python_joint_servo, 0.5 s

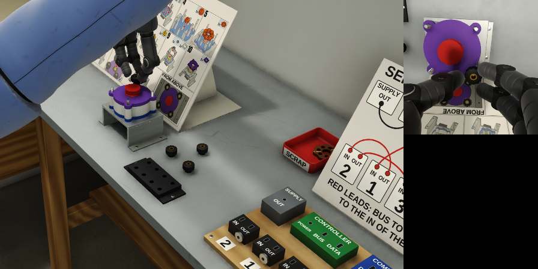R joints 125 20 -114 115 -66 24 100, 653 1 135, 1 0 -100, 12 99 0, 16, tips 0 -20 177, 15 18 178, -15 18 178. Torso joints 546. Camera -159 -977 832, 60 57 -56, 71 -70 5
arm.servo_j([2.179, 0.348, -1.992, 2.003, -1.153, 0.425, 1.750])
arm.gripper.move(0.016)
arm.move_thumb(0.000, -0.020, 0.177)
arm.move_index(0.015, 0.018, 0.178)
arm.move_middle(-0.015, 0.018, 0.178)
torso.move(0.546)

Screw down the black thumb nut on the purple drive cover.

arm.servo_j([2.218, 0.329, -2.048, 2.002, -1.091, 0.444, 0.815])
arm.move_thumb(0.000, -0.021, 0.177)
torso.move(0.547)
